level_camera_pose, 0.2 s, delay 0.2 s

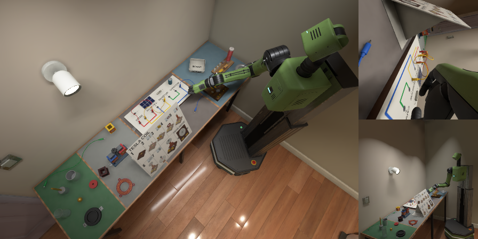R 99 1133 795, -53 71 47, -74 -11 -66, 14, tips 18 26 106, 17 67 108, 7 43 74, -10 40 66. Base. Camera 1238, 1 90 44, 100 -1 0
R525783449447571547426489434014t500500500i500500500m500500500r500500500 B500500500

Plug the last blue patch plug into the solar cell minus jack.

R528787444457583534416477451014m500500499
